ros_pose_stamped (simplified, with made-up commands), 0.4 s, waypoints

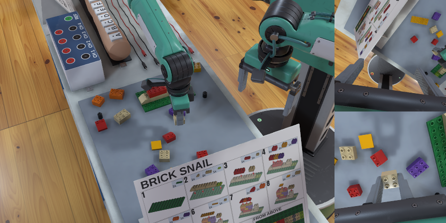R 521 -214 83, 0 1 -100, -63 -77 -1, 31. L 521 48 349, 0 0 -100, 0 -100 0, 110. Base. Camera 1126 306 1020, -48 -45 -75, -66 75 -3
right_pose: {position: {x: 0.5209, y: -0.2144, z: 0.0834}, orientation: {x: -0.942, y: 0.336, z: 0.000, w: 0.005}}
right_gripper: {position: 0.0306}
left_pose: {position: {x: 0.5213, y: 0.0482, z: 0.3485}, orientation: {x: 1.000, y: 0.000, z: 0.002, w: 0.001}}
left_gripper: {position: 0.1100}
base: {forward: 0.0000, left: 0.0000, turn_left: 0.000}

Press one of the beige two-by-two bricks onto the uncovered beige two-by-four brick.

right_pose: {position: {x: 0.4248, y: -0.2903, z: 0.0762}, orientation: {x: -0.968, y: 0.251, z: 0.004, w: 0.001}}
right_gripper: {position: 0.0000}
left_pose: {position: {x: 0.5214, y: 0.0484, z: 0.3484}, orientation: {x: 1.000, y: 0.000, z: 0.003, w: 0.000}}
